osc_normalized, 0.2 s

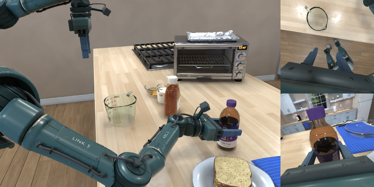R 613 -582 83, 71 -68 -18, -69 -73 1, 66. L 424 -107 341, 0 0 -100, -76 -65 0, 60. Camera -154 -740 527, 75 53 -39, 56 -83 -4

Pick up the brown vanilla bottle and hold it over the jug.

[0.000, -0.001, 0.008, 0.000, 0.000, 0.000, -0.02, 0.000, 0.000, 0.000, 0.000, 0.000, 0.000, -0.10]
